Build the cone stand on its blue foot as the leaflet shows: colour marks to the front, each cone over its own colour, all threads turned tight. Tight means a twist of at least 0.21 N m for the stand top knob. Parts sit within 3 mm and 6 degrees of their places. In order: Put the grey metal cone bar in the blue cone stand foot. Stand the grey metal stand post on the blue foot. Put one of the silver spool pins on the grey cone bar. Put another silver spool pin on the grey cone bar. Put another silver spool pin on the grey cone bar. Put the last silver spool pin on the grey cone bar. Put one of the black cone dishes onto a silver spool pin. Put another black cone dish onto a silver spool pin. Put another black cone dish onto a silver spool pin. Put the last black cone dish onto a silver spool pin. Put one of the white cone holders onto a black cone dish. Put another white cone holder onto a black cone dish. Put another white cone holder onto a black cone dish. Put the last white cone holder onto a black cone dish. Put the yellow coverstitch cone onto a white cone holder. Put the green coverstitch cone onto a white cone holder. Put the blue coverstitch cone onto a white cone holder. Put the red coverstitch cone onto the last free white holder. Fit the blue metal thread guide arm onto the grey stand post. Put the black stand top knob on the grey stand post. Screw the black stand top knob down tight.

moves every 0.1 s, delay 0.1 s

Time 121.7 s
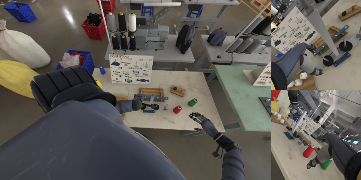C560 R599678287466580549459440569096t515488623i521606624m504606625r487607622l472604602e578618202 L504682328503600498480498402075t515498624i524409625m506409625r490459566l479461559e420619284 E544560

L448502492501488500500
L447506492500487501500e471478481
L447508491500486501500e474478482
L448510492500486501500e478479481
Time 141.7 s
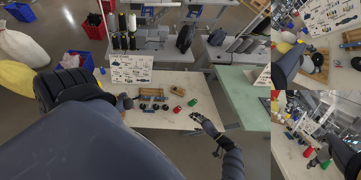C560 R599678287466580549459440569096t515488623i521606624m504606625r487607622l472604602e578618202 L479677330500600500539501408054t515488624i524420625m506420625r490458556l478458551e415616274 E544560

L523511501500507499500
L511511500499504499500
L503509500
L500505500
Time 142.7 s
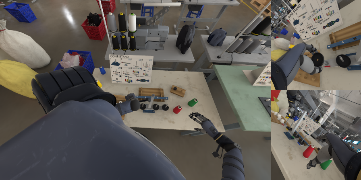C560 R599678287466580549459440569096t515488623i521606624m504606625r487607622l472604602e578618202 L490682330501600500527500404054t515488624i524420625m506420625r490458556l478458551e422620277 E544560

L500503498
L500505498
L500507499
L500508500
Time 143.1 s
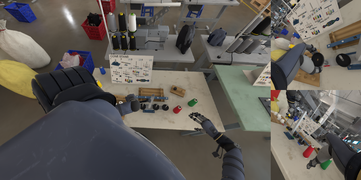C560 R599678287466580550459440569096t515488623i521606624m504606625r487607622l472604602e578618202 L490684330500600500527500404054t515488624i524420625m506420625r490458556l478458551e422620277 E544560

L500508500
L501512500e502501503
L501517500
L500522500
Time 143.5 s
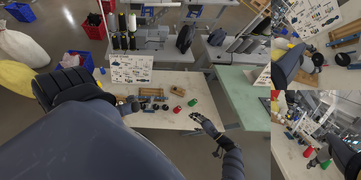C560 R599678287466580550459440569096t515488623i521606624m504606625r487607622l472604602e578618202 L490689330500600500527500404054t515488624i524420625m506420625r490458556l478458551e423621277 E544560

L500525499
L500524500
L500522500
L500517500
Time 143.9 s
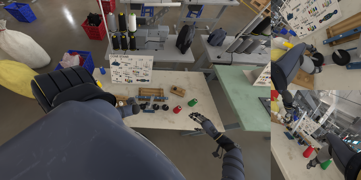C560 R599678287466580549459440569096t515488623i521606624m504606625r487607622l472604602e578618202 L490700330500600500527500404054t515488624i524420625m506420625r490458556l478458551e427622277 E544560

L500512501
L500508501
L500506500
L500503500
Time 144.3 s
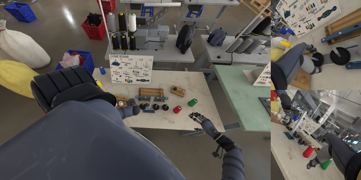C560 R599678287466580549459440569096t515488623i521606624m504606625r487607622l472604602e578618202 L490705330500600500527500404054t515488624i524420625m506420625r490458556l478458551e429623277 E544560

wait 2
Lt501494500i499503500m500503500
Lt499500500i500501500m500501500
Lt500501500i500498500m500498500
Lt500502500i500497500m500497500
Lt500503500i500496500m500496500
Lt500508500i500492500m500492500r500501502l500501501
Li500492500m500492500r501503503l501503503
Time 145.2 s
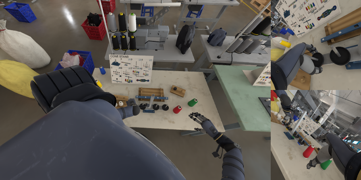C560 R599678287466580550459440569096t515488623i521606624m504606625r487607622l472604602e578618202 L490705330500600500527500404060t515491624i524417625m506417626r490458556l478458551e429623277 E544560

L500499500r500501506l501502505
hold
Lr500500504l500500502
Lr500500502l500499503
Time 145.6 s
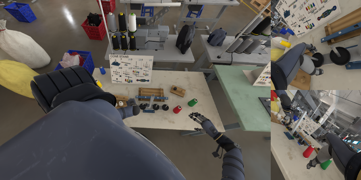C560 R599678287466580550459440569096t515488623i521606624m504606625r487607622l472604602e578618202 L490705330500600500527500404074t515498624i524409625m506409626r490460561l479461555e429623277 E544560

Lr500500502
L500495500r500500502l500500503
L500485500r500500502e493498503
L499475500r500500502
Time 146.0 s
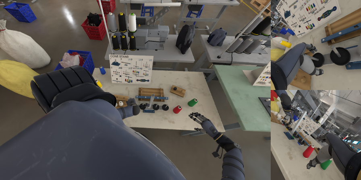C560 R599678287466580549459440569096t515488623i521606624m504606625r487607622l472604602e578618202 L490703330500600500527500404075t515498624i524409625m506409626r490460564l478460559e429623277 E544560

L499467500
L500465500
L500469500
L497477501500501501500
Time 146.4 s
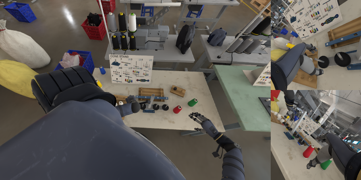C560 R599677287466580549459440569096t515488623i521606624m504606625r487607622l472604602e578618202 L490689330500600500527500404075t515498624i524409625m506409626r490460566l478461559e424621277 E544560

L491485503500503501500
L481493506499505502500e479488510
L469502509499509504500e470482515
L461512512499512505500e467478517
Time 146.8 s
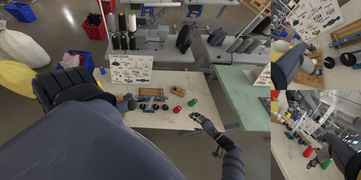C560 R599678287466580550459440568096t515488623i521606624m504606625r487607622l472604602e578618202 L484684332497600499521500402075t515498624i524409625m506409626r490460566l478461559e418618279 E544560

L459521512499515505500e468477517
L463524511500515505500e475479516
L469523509500512504500
L477520507500508503500
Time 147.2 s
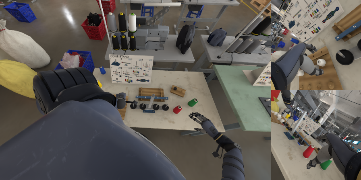C560 R600678287466580549459440569096t515488623i521606624m504606625r487607622l472604602e579618202 L467693337489599500500500400075t515498624i524409625m506409626r490460566l478461559e405609286 E544560

L484517505500505502500
L491512503501503501500
L496508501
L499504499
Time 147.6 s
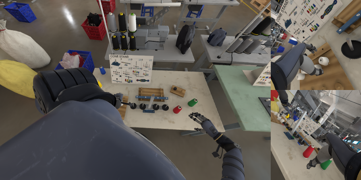C560 R599678287466580549459440569096t515488623i521606624m504606625r487607622l472604602e578618202 L461700339487599501493500400075t515498624i524409625m506409626r490460566l478461559e403606288 E544560

L501501500500500500500
hold
L500500500
hold
hold
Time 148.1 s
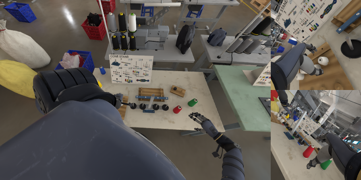C560 R599678287466580549459440569096t515488623i521606624m504606625r487607622l472604602e578618202 L461700339487599501493500400075t515498624i524409625m506409626r490460566l478461559e403607288 E544560

hold
L500508500t500492500i500509500m500508500
L499516501t500488500i500512500m500512500
L500518501t500492500i500506500m500507500
L500515500t500495500i499502500m500502499r500500499l501500500
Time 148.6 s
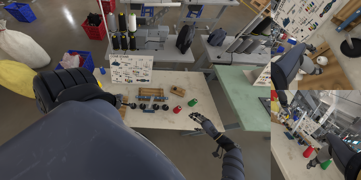C560 R599678287466580550459440569096t515488623i521606624m504606625r487607622l472604602e578618202 L460704339486599501493500400062t515492624i524416625m506415626r490460566l478461559e405608287 E544560

L500510500i500502500m500502500r500500501
L500506499t500499500i500502500m500502500r500499500
Lt500495500i500504500m500505500r500500499l500500499
Lt500499500i500501500m500501500r500500499l500500501
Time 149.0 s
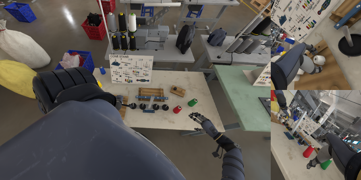C560 R599678287466580549459440569096t515488623i521606624m504606625r487607622l472604602e578618202 L460709339486599501493500400054t515488624i524419625m506419625r490460566l479461559e408611287 E544560

Lt500494500i500503500m500503500l500500499
Lt500501500i500499500m500499500r500500501l500500501
Lt500497500i500504500m500504500
Lt500496500i500505500m500505500
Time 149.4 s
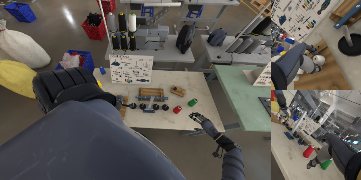C560 R599678287466580549459440569096t515488623i521606624m504606625r487607622l472604602e578618202 L460709339487599501493500400048t515484625i524421625m506422625r490460566l479461559e408611286 E544560

hold
Lt500496500i500505500m500505500
Lt500496500i500505500m500505500
Lt500496500i500505500m500505500
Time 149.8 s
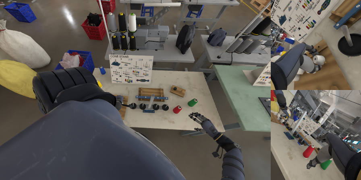C560 R599678287466580549459440569096t515488623i521606624m504606625r487607622l472604602e578618202 L460709339487599501493500400037t515480625i524428625m506428625r490460566l479461560e408611286 E544560

Lt500496500i500505500m500505500
Lt500495500i500505500m500505500
Lt500499500i500501500m500501500
Lt500495499i499502499m500502499r500500499l500500499
Lt501490497i499504498m500503498r500500497l500500497
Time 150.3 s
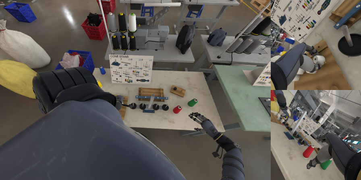C560 R599678287466580550459440569096t515488623i521606624m504606625r487607622l472604602e578618202 L460709339487599501493500400030t515478625i524432626m506433626r490460566l479461560e408611287 E544560

Lt501487497i499505499m500505498l501500497
L500499500r500500497
L501490500i499506499m500505498r500500497l501499498e494495506
L504479502500501500500l501500498e490491508
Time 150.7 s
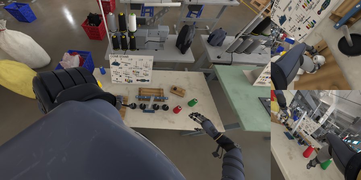C560 R599678287466580549459440569096t515488623i521606624m504606625r487607622l472604602e578618202 L461709339487599501493500400029t515476624i524431625m506433625r490460563l479461557e408611286 E544560

L514470506500502500500r500500497l500500498e493493510
L525466511500503500500r500500497l500500498
L534467517500504501500
L539470521500504501500r500499497l500499498
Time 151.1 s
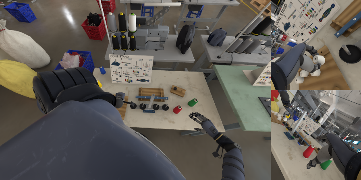C560 R600677287466580549459440569096t515488623i521606624m504606625r487607622l472604602e579618202 L467696342487599502490501400029t515476624i523432625m507433625r490460560l479460554e405608291 E544560

L542472523499505500500
L543474523499505500500e523509524
L544474522500505500500t500489498r499499499l500499498e527509524
L545475520500505500500e530509521
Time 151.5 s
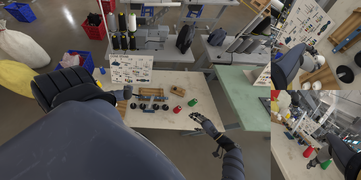C560 R599677287466580549459440569096t515488623i521606624m504606625r487607622l472604602e578618202 L485684351486599502483500401029t515476624i523432625m507433625r490459557l479459552e413612300 E544560

L546476516500505499500e532510519
L547476513500506499500r500498499
L548476508500506500500
L549477502500505500500
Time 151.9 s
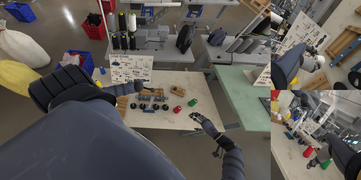C560 R599677287466580549459440569096t515488623i521606624m504606625r487607622l472604602e578618202 L505673359487599503475500403029t515476624i523432625m507433625r490458556l478458551e428616309 E544560

L549480491500505500500
L547483481500505500500
L542489470501505500500
L536495461500505499500e527508489
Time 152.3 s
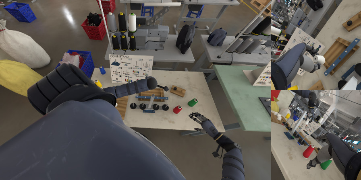C560 R599678287466580549459440569096t515488623i521606624m504606625r487607622l472604602e578618202 L529664354487599504467500406029t515476624i523432625m507433625r490457556l478458551e449621310 E544560

L528503455500504499500e520507485
L521510453500503500500e515508481
L514519458500503500500
L508524468500503500500
